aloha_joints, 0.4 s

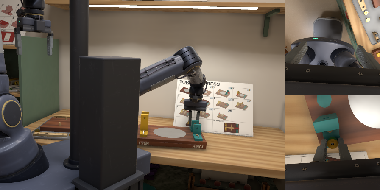R joints -45 -49 -109 70 -52 70 168, -24 -728 65, 1 0 -100, 86 51 1, 24. L joints -60 23 -6 75 -9 98 55, 303 -54 404, 0 0 -100, 0 -100 0, 110. Torso joints 579. Base. Camera -648 466 436, 62 -76 -17, -77 -64 4
[-1.051, 0.400, -0.097, 1.312, -0.162, 1.719, 0.956, 1.00, -0.787, -0.860, -1.903, 1.223, -0.903, 1.220, 2.933, 0.22, 0.579, 0.000, 0.000, 0.000]

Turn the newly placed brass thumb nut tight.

[-1.051, 0.400, -0.097, 1.312, -0.162, 1.719, 0.955, 1.00, -0.787, -0.857, -1.904, 1.228, -0.901, 1.218, 2.945, 0.35, 0.579, 0.000, 0.000, 0.000]
